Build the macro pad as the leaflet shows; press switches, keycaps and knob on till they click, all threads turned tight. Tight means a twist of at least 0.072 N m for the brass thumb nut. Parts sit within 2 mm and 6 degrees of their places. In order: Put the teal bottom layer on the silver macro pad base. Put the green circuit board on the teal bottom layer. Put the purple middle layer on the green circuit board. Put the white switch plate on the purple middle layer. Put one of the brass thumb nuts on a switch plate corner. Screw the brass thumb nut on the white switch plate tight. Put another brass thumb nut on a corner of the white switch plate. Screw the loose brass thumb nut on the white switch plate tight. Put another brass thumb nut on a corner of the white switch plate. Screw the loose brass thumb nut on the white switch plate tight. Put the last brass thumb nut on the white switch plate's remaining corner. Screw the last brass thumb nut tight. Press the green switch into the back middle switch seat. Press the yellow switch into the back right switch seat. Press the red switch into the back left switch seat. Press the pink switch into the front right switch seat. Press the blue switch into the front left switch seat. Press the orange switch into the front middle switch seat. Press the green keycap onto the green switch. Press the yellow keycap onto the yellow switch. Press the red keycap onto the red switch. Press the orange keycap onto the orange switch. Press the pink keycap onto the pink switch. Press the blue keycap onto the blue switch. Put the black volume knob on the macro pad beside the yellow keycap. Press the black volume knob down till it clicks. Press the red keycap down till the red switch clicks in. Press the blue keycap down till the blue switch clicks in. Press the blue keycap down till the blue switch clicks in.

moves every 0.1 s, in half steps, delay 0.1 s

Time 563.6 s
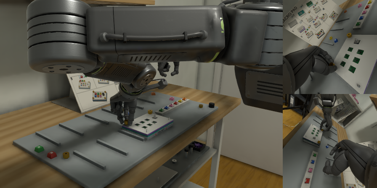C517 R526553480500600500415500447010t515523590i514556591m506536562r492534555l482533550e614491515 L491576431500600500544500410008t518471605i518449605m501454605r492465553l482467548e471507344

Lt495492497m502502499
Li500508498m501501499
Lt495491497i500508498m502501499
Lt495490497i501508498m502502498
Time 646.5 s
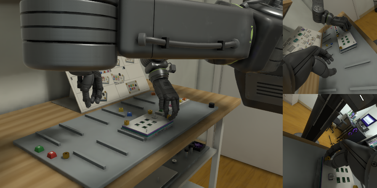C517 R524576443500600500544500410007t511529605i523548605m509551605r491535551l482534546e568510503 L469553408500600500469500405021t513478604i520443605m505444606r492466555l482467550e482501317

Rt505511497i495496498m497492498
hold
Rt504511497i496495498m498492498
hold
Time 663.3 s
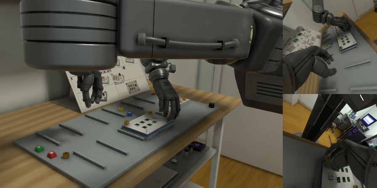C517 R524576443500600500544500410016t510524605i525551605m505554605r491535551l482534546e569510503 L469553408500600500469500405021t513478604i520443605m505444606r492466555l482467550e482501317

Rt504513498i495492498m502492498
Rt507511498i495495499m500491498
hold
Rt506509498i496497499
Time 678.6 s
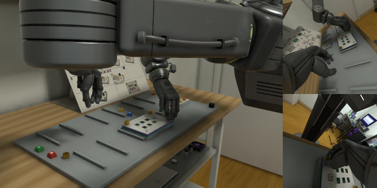C517 R524576442500600500544500410011t514526605i518553605m502548605r492534553l482534548e568509503 L469553408500600500469500405021t513478604i520443605m505444606r492466555l482467550e482501317

Rt496498500i505500500m501505500
Rt492500500i507496500m505506500
Rt490502500i506494500m507506500
Rt493504500i503494500m506503500
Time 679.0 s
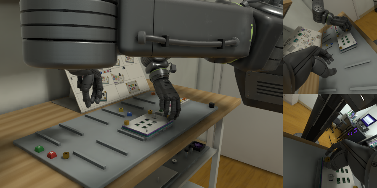C517 R525576442500600500544500410016t510524605i524553605m503554605r492534553l482534548e569509503 L469553408500600500469500405021t513478604i520443605m505444606r492466555l482467550e482501317

Rt499507499i499494499m504498499
Rt504511499i496493499m502493499
Rt506513497i495493498m500491498
Rt508510498i496496499m499492498
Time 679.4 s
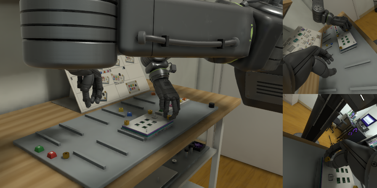C517 R524576443500600500544500410007t506529605i524546605m509552605r492534553l482534548e568509503 L469553408500600500469500405021t513478604i520443605m505444606r492466555l482467550e482501317

Ri497497499
Ri497498499m498494498
Rt508510497m497494498
Ri497498498m497494498
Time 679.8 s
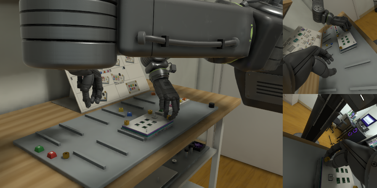C517 R524576442500600500544500410007t508529605i522547605m508550605r492534553l482534548e568509503 L469553408500600500469500405021t513478604i520443605m505444606r492466555l482467550e482501317

Rt507511496i496497498m497493498
Rt507511496
Ri497496498m498493498
Ri498496498
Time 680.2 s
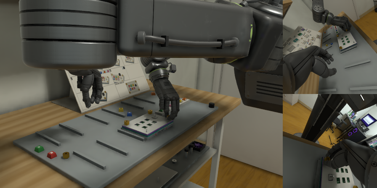C517 R524576442500600500544500410008t512528605i519550605m505548605r492534553l482534548e568509503 L469553408500600500469500405021t513478604i520443605m505444606r492466555l482467550e482501317

Rt502500500i499502500m497500501
Rt502496500i501505500m495502501
Ri502505500m496503501
Rt498497500i504502500m499505500
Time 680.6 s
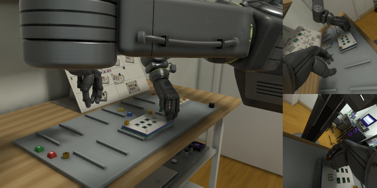C517 R524576443500600500544500410012t515526605i518554605m501548606r492534553l482534548e568509503 L469553408500600500469500405021t513478604i520443605m505444606r492466555l482467550e482501317

Rt493499500i506498500m503506500
Rt490501500i507494500m507507500
Rt491502500i505494500m507505500
Rt497506499i501494499m505500499
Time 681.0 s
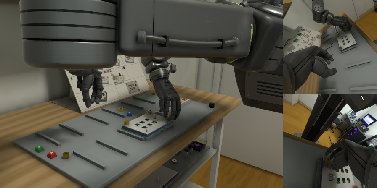C517 R524576443500600500544500410016t507525605i525552605m505555606r492534553l482534548e569509503 L469553408500600500469500405021t513478604i520443605m505444606r492466555l482467550e482501317

Rt502510499i497493499m502494499
Rt506513498i495493498m501491498
Rt508510499i496495499m500491498
Ri497497499m499493498
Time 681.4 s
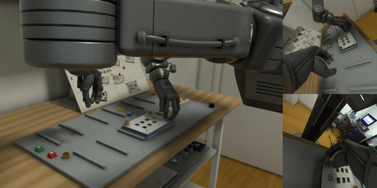C517 R524576443500600500544500410006t506530605i524546604m509551605r492534553l482534548e568509503 L469553408500600500469500405021t513478604i520443605m505444606r492466555l482467550e482501317

Rt508509498i497497499
Ri497497499m497494498
Rt507510497i496498499m497494498
Rt507511496m497494498
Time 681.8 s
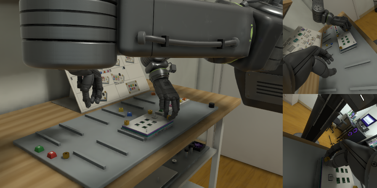C517 R524576442500600500544500410007t508529605i522547605m508550605r492534553l482534548e568509503 L469553408500600500469500405021t513478604i520443605m505444606r492466555l482467550e482501317

Rt507511496i496497498m497493498
Rt507511496
Ri497496498
Rt503500500i499501500m498499501
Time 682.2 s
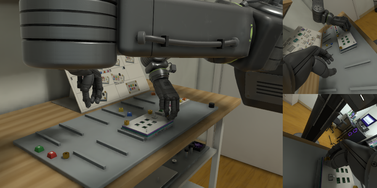C517 R524576442500600500544500410008t512528605i519550605m505548605r492534553l482534548e568509503 L469553408500600500469500405021t513478604i520443605m505444606r492466555l482467550e482501317

Rt501497500i501504500m496502501
Rt501496500i502505500m496503501
Rt499497500i503503500m497504500
Rt495498500i505500500m501505500
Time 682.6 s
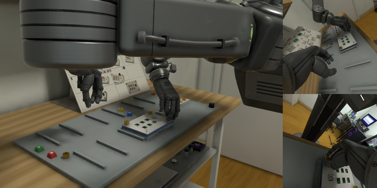C517 R525576443500600500544500410014t515525605i519555605m500549606r492534553l482534548e569509503 L469553408500600500469500405021t513478604i520443605m505444606r492466555l482467550e482501317

Rt491500500i507495500m505506500
Rt490502500i506494500m508506500
Rt494504500i503494500m506502500
Rt500508499i498494499m504497499
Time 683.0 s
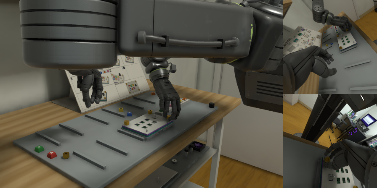C517 R524576442500600500544500410015t505525605i526550605m506556606r492534553l482534548e569509503 L469553408500600500469500405021t513478604i520443605m505444606r492466555l482467550e482501317

Rt505512498i495493498m501492498
Rt506513498i494493498m500491498
Rt508509498i497497499m499493498
Ri497497499
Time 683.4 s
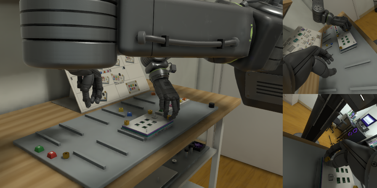C517 R524576443500600500544500410006t506530605i523546605m509551605r492534553l482534548e568509503 L469553408500600500469500405021t513478604i520443605m505444606r492466555l482467550e482501317

Ri497497499m498494498
Rt507510497i497497498m497494498
Rt507510497i497497498m497494498
Rt507511497i497497498m497494498
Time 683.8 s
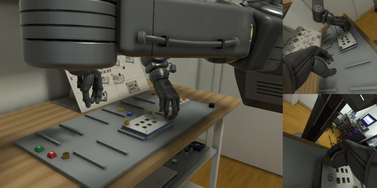C517 R524576442500600500544500410007t509529605i521548605m507549605r492534553l482534548e568509503 L469553408500600500469500405021t513478604i520443605m505444606r492466555l482467550e482501317

Rt507511496i496497498m498493498
hold
Rm499494498
Rt502499500i500503500m497501501
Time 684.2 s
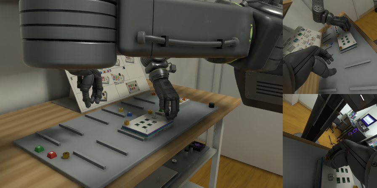C517 R524576442500600500544500410008t514528605i518551605m505547605r492534553l482534548e568509503 L469553408500600500469500405021t513478604i520443605m505444606r492466555l482467550e482501317

Rt501496500i502505500m495503501
Rt500496500
Rt497497500i504502500m499505500
Rt493499500i506497500m504506500
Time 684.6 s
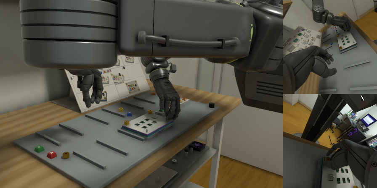C517 R525576443500600500544500410015t515525605i519555605m500549606r492534553l482534548e569509503 L469553408500600500469500405021t513478604i520443605m505444606r492466555l482467550e482501317

Rt490501500i507494500m507507500
Rt492504500i504494500m507504500
Rt497507499i501494499m505499499
Rt503511498i496493499m502494498
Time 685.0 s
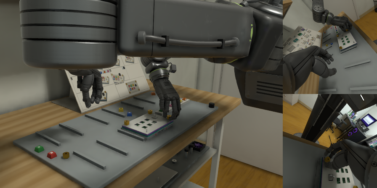C517 R524576442500600500544500410014t505526605i526550605m507556606r492534553l482534548e568509503 L469553408500600500469500405021t513478604i520443605m505444606r492466555l482467550e482501317

Rt506513498i495493499m500491498
Rt508509498i496496499m499492498
Ri497497499
Ri497498499m498494498
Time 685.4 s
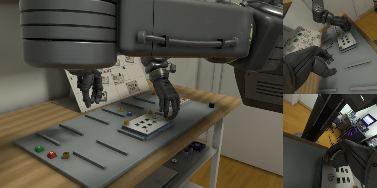C517 R524576443500600500544500410006t507530605i523546605m508551605r492534553l482534548e568509503 L469553408500600500469500405021t513478604i520443605m505444606r492466555l482467550e482501317

Rt507509498i497498499
Rt507510497i497498498m497494498
Rt507511497i496497498
Ri496497498m498493498
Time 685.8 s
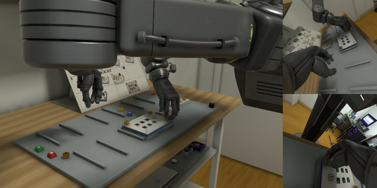C517 R524576442500600500544500410008t510528605i521548605m506549605r492534553l482534548e568509503 L469553408500600500469500405021t513478604i520443605m505444606r492466555l482467550e482501317

Rt506511497m498493499
Rt505512496
Rt502500499i499502500m498500500
Rt501497499i501505500m496503500
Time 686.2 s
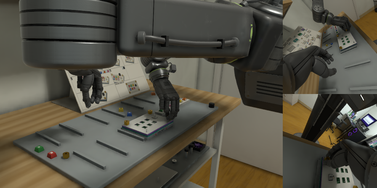C517 R524576442500600500544500410007t514528605i518550605m504546605r492534553l482534548e568509503 L469553408500600500469500405021t513478604i520443605m505444606r492466555l482467550e482501317

Rt501496499i502505500
Rt499497500i504503500m498504501
Rt494498500i506499500m502506500
Rt491501500i507495500m506507500
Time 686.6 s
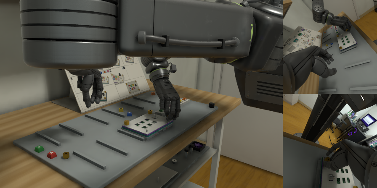C517 R525576442500600500544500410016t514524605i521555605m500550605r492534553l482534548e569509503 L469553408500600500469500405021t513478604i520443605m505444606r492466555l482467550e482501317

Rt490502500i505494500m507506500
Rt495505500i502494500m505501500
Rt501509499i497493499m503495499
Rt506513498i495493498m501491498
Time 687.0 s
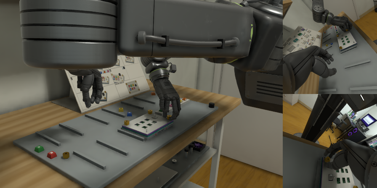C517 R524576442500600500544500410013t505527605i526549605m507556605r492534553l482534548e568509503 L469553408500600500469500405021t513478604i520443605m505444606r492466555l482467550e482501317

Rt508510499i495495499m500491498
hold
Rt507509498m498494498
Ri497497498
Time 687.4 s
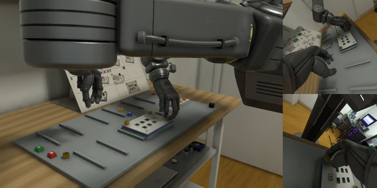C517 R524576442500600500544500410006t508529605i523546605m509550605r492534553l482534548e568509503 L469553408500600500469500405021t513478604i520443605m505444606r492466555l482467550e482501317

Rt507510497i497498498m497494498
Ri496498498
Rt507511496m497493498
Ri496497498
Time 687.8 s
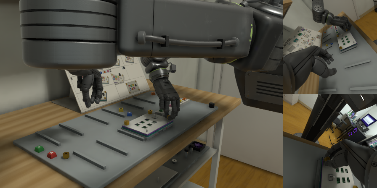C517 R524576443500600500544500410008t511528605i520549605m506549605r492534553l482534548e568509503 L469553408500600500469500405021t513478604i520443605m505444606r492466555l482467550e482501317

Rt506512496m498493498
Rt503501500i498502501m498499501
Rt502498500i501503501m497501501
Rt501496500i502505500m496503501
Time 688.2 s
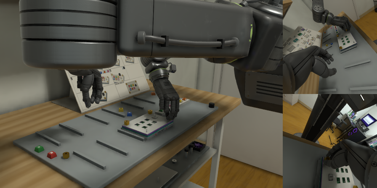C517 R524576443500600500544500410009t514527605i517552605m503547605r492534553l482534548e568509503 L469553408500600500469500405021t513478604i520443605m505444606r492466555l482467550e482501317

Rt500497499i503504499m497504500
Rt496498500i505501500m500505500
Rt492500500i507496500m505506500
Rt490502500i506494500m507506500
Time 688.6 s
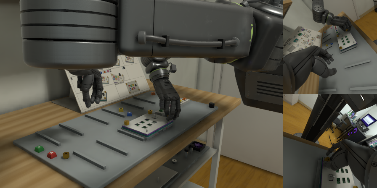C517 R525576442500600500544500410016t513524605i522555605m501551606r492534553l482534548e569509503 L469553408500600500469500405021t513478604i520443605m505444606r492466555l482467550e482501317

Rt493504500i503494500m507503500
Rt499507499i499494499m504498499
Rt504511499i496493499m502493499
Rt506512498i495493498m500491498
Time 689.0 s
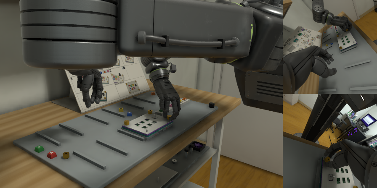C517 R524576442500600500544500410010t506529605i525547605m508554605r492534553l482534548e568509503 L469553408500600500469500405021t513478604i520443605m505444606r492466555l482467550e482501317

Rt507509498i496496499m499492498
Rt507509498i497498499
Ri497498499m498494498
Rt507510497i497498499m497494498
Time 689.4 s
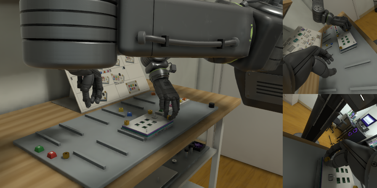C517 R524576442500600500544500410006t508529605i522546605m509550605r492534553l482534548e568509503 L469553408500600500469500405021t513478604i520443605m505444606r492466555l482467550e482501317

hold
Rt507511496i497497498m497493498
Ri496497498
Rt506511496m498493498
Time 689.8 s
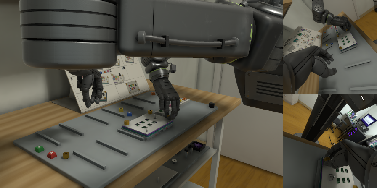C517 R524576443500600500544500410008t511528605i520549605m505549605r492534553l482534548e568509503 L469553408500600500469500405021t513478604i520443605m505444606r492466555l482467550e482501317

Ri497496498
Rt502500500i500503500m498500501
Rt501496500i501505500m496503501
Ri502505500
